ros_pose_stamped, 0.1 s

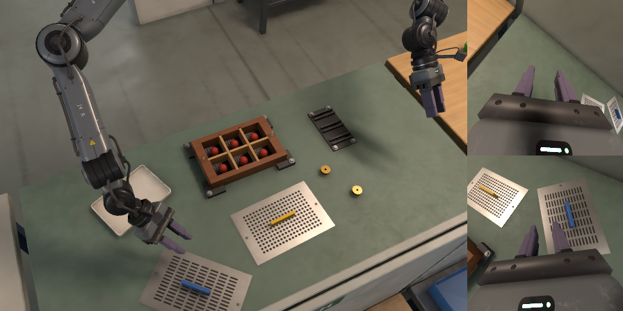R 595 -431 102, 51 49 -71, 69 -73 0, 30. L 565 348 208, 77 -3 -64, 25 -90 35, 42. Base. Camera 994 -465 1087, -50 22 -84, 41 91 0
right_pose: {position: {x: 0.5954, y: -0.4312, z: 0.1023}, orientation: {x: -0.858, y: -0.341, z: -0.356, w: 0.143}}
right_gripper: {position: 0.0303}
left_pose: {position: {x: 0.5647, y: 0.3484, z: 0.2084}, orientation: {x: 0.885, y: 0.193, z: 0.410, w: 0.109}}
left_gripper: {position: 0.0418}
base: {forward: 0.0000, left: 0.0000, turn_left: 0.000}

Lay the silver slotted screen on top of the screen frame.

right_pose: {position: {x: 0.6057, y: -0.4406, z: 0.1021}, orientation: {x: -0.847, y: -0.354, z: -0.365, w: 0.155}}
left_pose: {position: {x: 0.5644, y: 0.3488, z: 0.2084}, orientation: {x: 0.885, y: 0.192, z: 0.409, w: 0.109}}
